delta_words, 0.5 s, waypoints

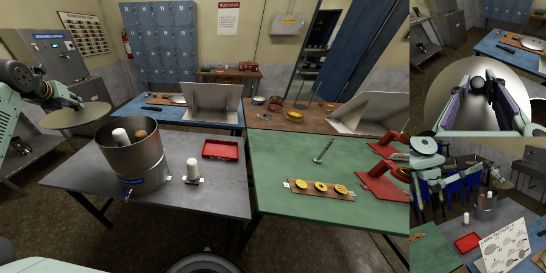R -514 218 498, -31 59 75, 92 0 38, 31. Base. Camera 608, 0 61 79, 100 0 0

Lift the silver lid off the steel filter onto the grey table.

R left 67 down 74 away 16 cw 3 close 9 B500500500
